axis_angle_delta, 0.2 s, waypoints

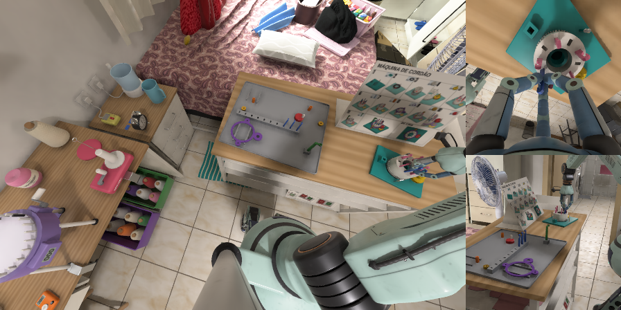R 386 -437 107, 0 5 -100, -7 -100 -5, 3, tips 0 -10 146, 7 4 146, -8 4 147. Base. Camera 26 225 704, 35 10 -93, 26 -96 0

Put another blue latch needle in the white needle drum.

position: 0.0 0.0 -1.9; gripper: 0.0; thumb: 0.0 0.5 -0.2; index: -0.1 -0.1 -0.1; middle: 0.5 -0.5 -0.3
